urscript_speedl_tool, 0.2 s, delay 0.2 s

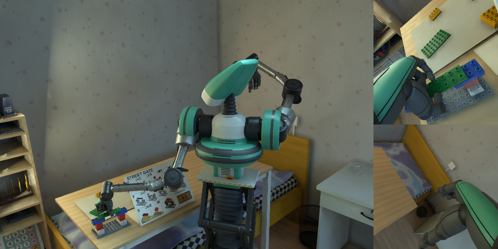R 400 329 1911, 0 100 0, 36 0 93, 96, tips 15 -12 123, 21 106 124, 4 106 125, -13 107 122, -28 104 102. L -456 887 1415, 9 100 1, 61 -5 -79, 16, tips 17 -25 107, 17 -68 107, 6 -45 63, -10 -43 56, -22 -42 51. Base. Camera 971, -1 27 96, 100 4 0

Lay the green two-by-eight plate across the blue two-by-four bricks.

speedl(in_tool([0.000, 0.000, 0.000, 0.00, 0.00, 0.00]), a=5) # right
rq_move(0) # right
set_thumb([0.000, 0.000, 0.000]) # right
set_index([0.000, 0.000, 0.000]) # right
set_middle([0.000, 0.000, 0.000]) # right
set_ring([0.000, 0.000, 0.000]) # right
set_little([0.000, 0.000, 0.000]) # right
speedl(in_tool([0.002, 0.001, 0.011, 0.01, 0.04, 0.01]), a=5) # left
rq_move(253) # left
set_thumb([0.000, 0.000, 0.000]) # left
set_index([0.000, 0.000, 0.000]) # left
set_middle([0.000, 0.000, 0.000]) # left
set_ring([0.000, 0.000, 0.000]) # left
set_little([0.000, 0.000, 0.000]) # left
set_base([0.000, 0.000, 0.00])
